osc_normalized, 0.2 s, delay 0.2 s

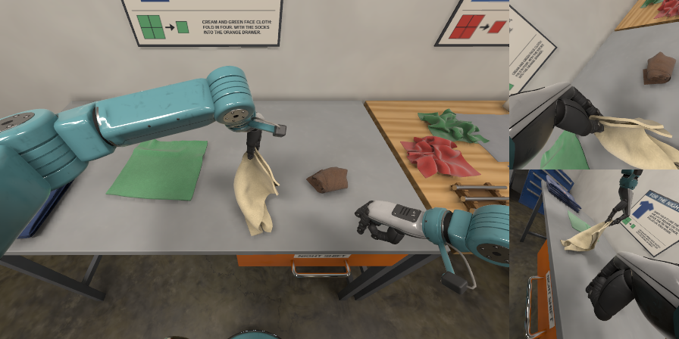R 363 -251 922, 14 15 -98, 69 70 21, 0, tips 21 44 80, 17 47 124, 6 44 74. L 533 5 1014, -7 2 -100, -97 21 7, 0, tips 12 -36 126, 21 -49 125, 4 -52 126. Base. Head 0 49. Camera 134 0 1398, 66 0 -75, 0 -100 0

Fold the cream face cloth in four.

[0.000, 0.000, 0.000, 0.000, 0.000, 0.000, 1.00, 0.000, 0.000, 0.000, 0.000, 0.000, 0.000, 0.000, 0.000, 0.000, 0.083, 0.032, -0.095, -0.001, 0.039, -0.002, 1.00, 0.000, 0.000, 0.000, 0.000, 0.000, 0.000, 0.000, 0.000, 0.000, 0.000, 0.000, 0.000, 0.000, 0.000]
